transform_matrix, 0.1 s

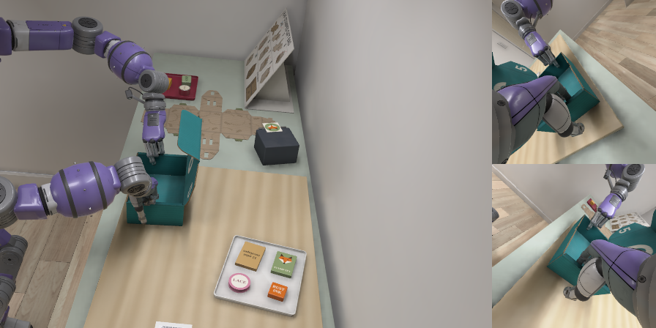R 580 -171 74, 16 -3 -99, -1 100 -3, 24, tips 15 19 124, 15 74 126, 7 43 75, -10 40 66. L 572 90 74, 15 3 -99, 0 100 3, 25, tips 15 -19 124, 15 -76 125, 6 -43 75, -10 -41 66. Base. Camera 737 -1261 1038, 7 81 -58, 99 -1 10
right matrix: -0.987 -0.006 0.160 0.580 -0.010 1.000 -0.026 -0.171 -0.160 -0.027 -0.987 0.074; gripper: 0.024; thumb: 0.015 0.019 0.124; index: 0.015 0.074 0.126; middle: 0.007 0.043 0.075; ring: -0.010 0.040 0.066
left matrix: -0.988 -0.004 0.155 0.572 0.001 1.000 0.032 0.090 -0.155 0.031 -0.987 0.074; gripper: 0.025; thumb: 0.015 -0.019 0.124; index: 0.015 -0.076 0.125; middle: 0.006 -0.043 0.075; ring: -0.010 -0.041 0.066
base: 0.000 0.000 0.000

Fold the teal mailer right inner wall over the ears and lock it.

right matrix: -0.988 -0.002 0.157 0.580 -0.008 0.999 -0.034 -0.174 -0.157 -0.035 -0.987 0.072; gripper: 0.010; index: 0.016 0.065 0.124; middle: 0.006 0.044 0.075; ring: -0.010 0.041 0.065
left matrix: -0.988 -0.005 0.155 0.573 0.000 0.999 0.035 0.092 -0.155 0.034 -0.987 0.073; gripper: 0.010; thumb: 0.015 -0.020 0.124; index: 0.016 -0.067 0.124
base: 0.003 -0.008 0.013
